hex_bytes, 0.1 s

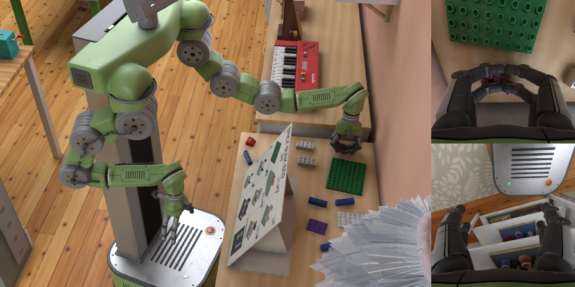R -162 1461 1155, 0 100 0, 40 0 92, 126, tips 18 -74 147, 18 74 147, -18 74 147, -18 -74 147. L 466 1381 1432, -2 99 -12, -98 0 19, 0, tips 18 8 130, 18 -5 130, -18 -7 130, -18 6 128. Base. Camera 2109, -1 68 73, 100 2 0

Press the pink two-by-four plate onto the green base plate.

80080080080080080000080080080080080080080080080080080080084883B8068098467FEFFF80080080080080080080080080080080C802800800800
